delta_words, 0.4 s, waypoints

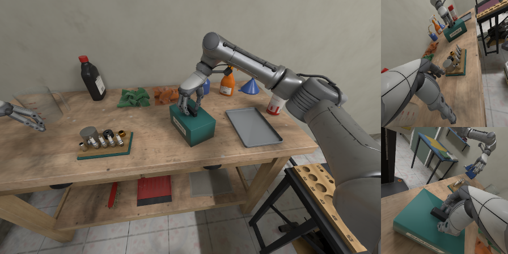R 4 371 517, 1 100 0, -86 0 -51, 30, tips 15 28 134, 26 74 135, 7 74 136, -11 43 71. L -535 339 330, 0 100 1, -73 1 -68, 104, tips 9 10 133, 25 -112 135, 6 -113 135, -11 -113 131. Base. Head -8 42. Camera 641, 0 67 74, 100 0 0

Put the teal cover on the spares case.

R up 1 close 7t501505500i500495500m500494500r500500500 L right 0 tipaway 1t500500500m500500500 B500500500
